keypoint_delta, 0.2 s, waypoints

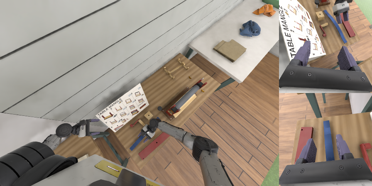R 24 880 -44, -57 57 -59, -72 0 69, 51. L -279 692 31, 81 57 14, 17 0 -98, 70. Base. Camera 1002, 0 93 36, 100 0 0

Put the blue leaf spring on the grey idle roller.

R502502500501507505502507506 L500500500 B500500500
